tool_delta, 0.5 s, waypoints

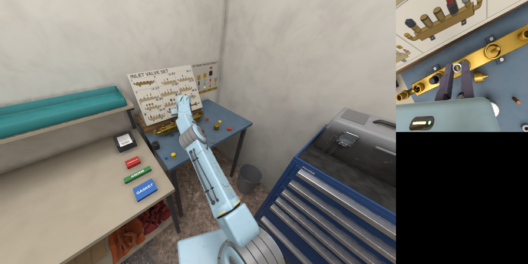R -128 509 859, -21 77 60, 94 0 34, 16. Head -13 38. Camera 1460, 0 62 78, 100 0 0

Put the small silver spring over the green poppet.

R492506511500500500485 E500499
